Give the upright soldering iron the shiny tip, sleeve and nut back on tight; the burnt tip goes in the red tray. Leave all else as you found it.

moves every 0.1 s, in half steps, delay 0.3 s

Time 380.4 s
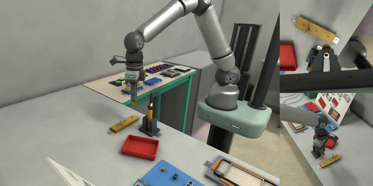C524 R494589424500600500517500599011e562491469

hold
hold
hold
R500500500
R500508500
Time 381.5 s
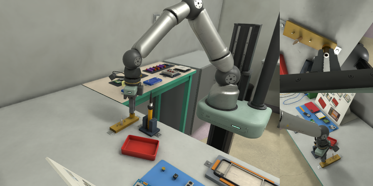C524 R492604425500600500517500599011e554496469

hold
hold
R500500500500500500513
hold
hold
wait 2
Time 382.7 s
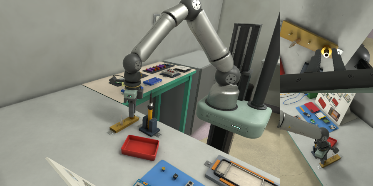C524 R493607425500600500517500598024e553497469

R510414488
R519412482
R529414473
R537420464
R544430456
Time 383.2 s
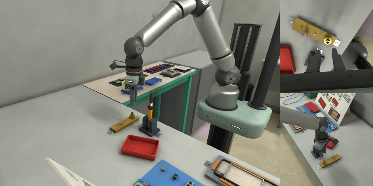C524 R494589423500600500517500598024e560492469

R549440451
R549454453
R542474458
R530502469
R514536487
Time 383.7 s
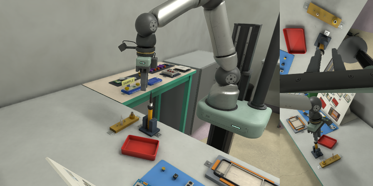C524 R506569412499600500517500599024e573485466

R504552497
R500550500
R500534500
R498516500
hold
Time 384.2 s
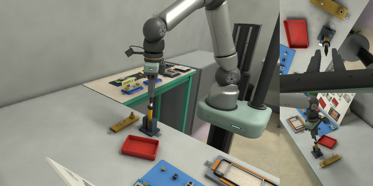C524 R511575406500600500517500599024e575485464

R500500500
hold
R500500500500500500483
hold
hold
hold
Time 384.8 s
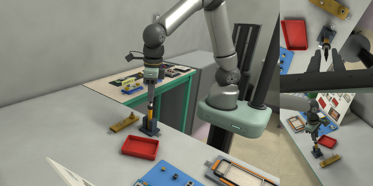C524 R511579406500600500517500598024e573486463

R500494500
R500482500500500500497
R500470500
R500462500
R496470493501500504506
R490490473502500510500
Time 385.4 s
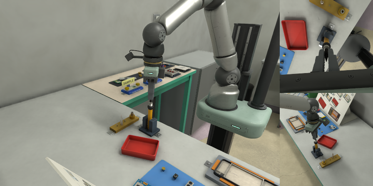C524 R511577406500600500517500598008e574486463

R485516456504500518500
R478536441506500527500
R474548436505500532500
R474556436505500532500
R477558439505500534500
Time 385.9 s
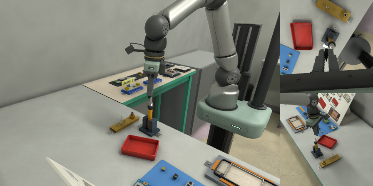C524 R509573401493600502517500598008e574485461

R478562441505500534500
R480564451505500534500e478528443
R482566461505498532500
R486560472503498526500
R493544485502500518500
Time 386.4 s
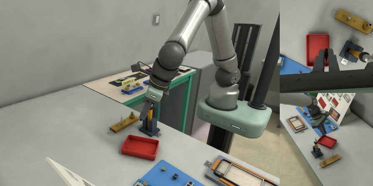C524 R502588384463593507518500598008e567491447

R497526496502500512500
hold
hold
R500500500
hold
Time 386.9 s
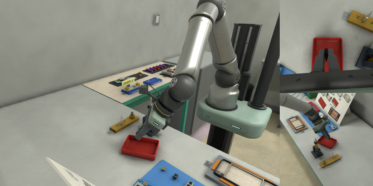C524 R499601378445583510517500599008e564497435

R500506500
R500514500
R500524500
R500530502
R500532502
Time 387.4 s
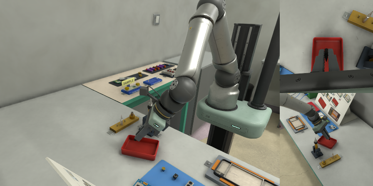C524 R499603377444583510517500599008e564498434

R500528500
R500518498
hold
hold
hold
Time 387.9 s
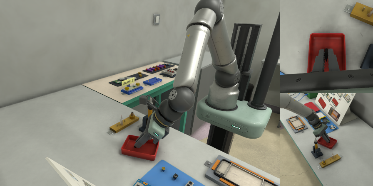C524 R499610378444583510517500599008e562500432

R500500502500500500516
hold
R500500500
hold
R500494500
R500480500
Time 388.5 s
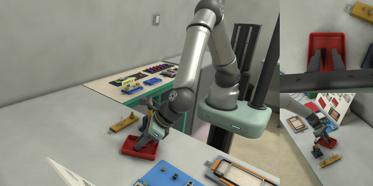C524 R499610378444583510517500599024e561501431

R497462507499500494500
R490446522496502480500
R478444543493502469500
R468456562495500464500
R460470574495498464500
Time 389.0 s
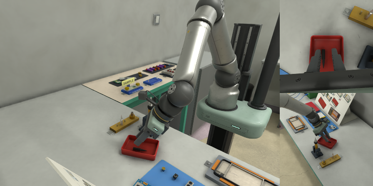C524 R499604379448585509517500599024e563499434

R457480576492500463500
R458488580494500462500
R459496578495500464500
R465504567494500471500e452532553
R475510546496500478500
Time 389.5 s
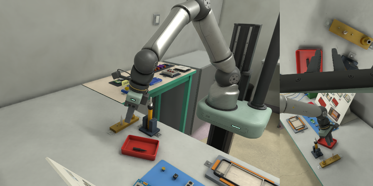C524 R488594400482598503517500598024e554497457

R487510527499500486500
R496506509
R498502502
hold
hold
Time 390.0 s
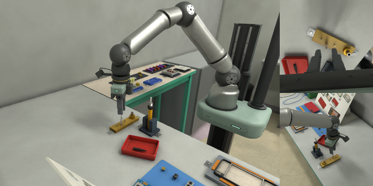C524 R482596411500600500518500598024e546504465

R500512500
R500526500
R500540498
R500544498
R500540500
R500530500
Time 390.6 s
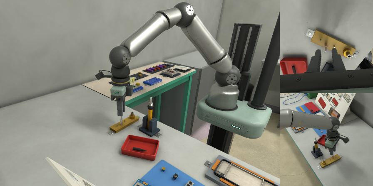C524 R482599411500600500518500598024e545504465

R500516500
hold
R500500500
hold
R500500500500500500483
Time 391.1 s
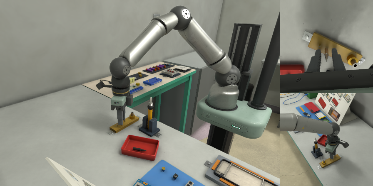C524 R482608411500600500517500598024e542508464

hold
hold
hold
R500496500
R500480500
R502460500
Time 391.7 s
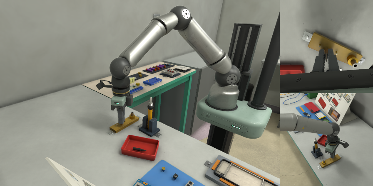C524 R482608411500600500518500598008e542508464

R508442498
R520430498
R536422495
R550422494
R560426492
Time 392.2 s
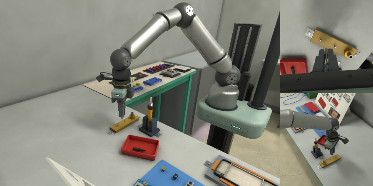C524 R484596410500600500518500598008e547502465

R565430490
R569434490
R571442489
R562458491
R548478494
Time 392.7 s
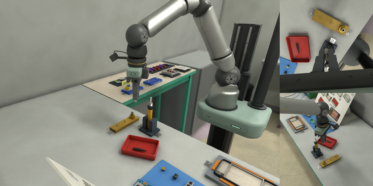C524 R499577408499600500518500598008e561492466

R526500497
R508512498
R500512498
hold
hold
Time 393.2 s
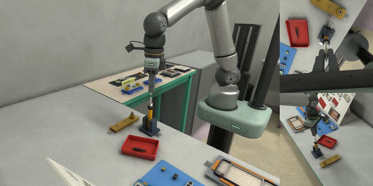C524 R511571406500600500518500598008e574485466

hold
R500502502
R498504502
R498508500
R500512500
R500518500
R500522500
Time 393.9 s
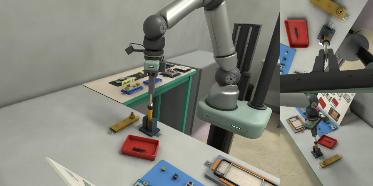C524 R511572406500600500518500598008e573486466

R500522500
R500518500
R500512500
hold
hold
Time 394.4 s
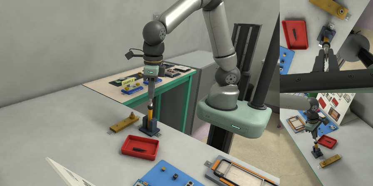C524 R511577406500600500518500598008e572486465

hold
R500500500500500500517
hold
hold
hold
R500492500
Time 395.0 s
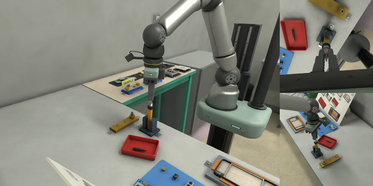C524 R511579406500600500518500598008e571487465

R500482500
R500466500
R500450500
R493454508
R479476519
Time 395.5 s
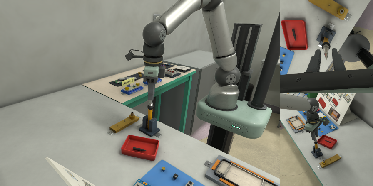C524 R511577406500600500518500598025e572486465

R464510534e479508517
R453544547
R447570552
R449582549
R456588542
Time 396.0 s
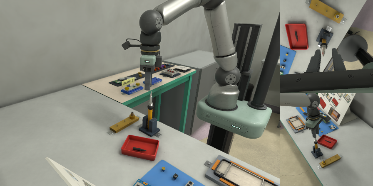C524 R507569410500600500518500598025e573486467

R463594536
R475584526
R488560513
R496534503
R500514500
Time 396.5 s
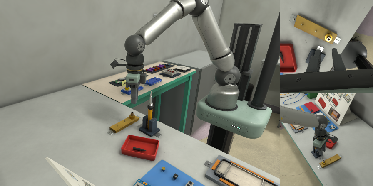C524 R494592423500600500517500598025e559493472

hold
hold
hold
R498512500
R498524500
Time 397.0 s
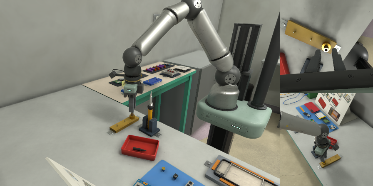C524 R493601425500600500518500598025e554496472

R500530500
R500526498
R500516500
hold
hold
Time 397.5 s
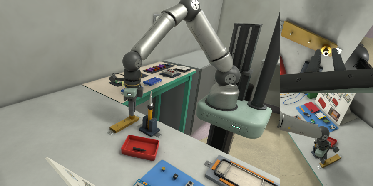C524 R492606425500600500517500598025e552498472

hold
R500500500500500500484
hold
hold
hold
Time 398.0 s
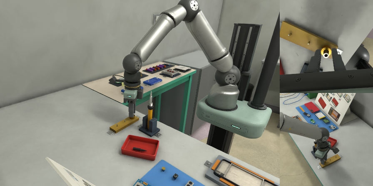C524 R492607425500600500518500598022e551499472

R500496500
R500478500
R500458498
R503438495
R507424492
R516414487
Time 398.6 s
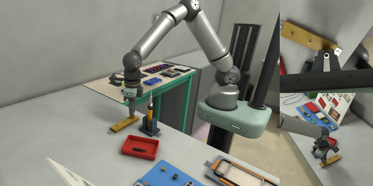C524 R492603425500600500518500598011e554497472

R522410477
R531412471
R536414466
R539418461
R542426456
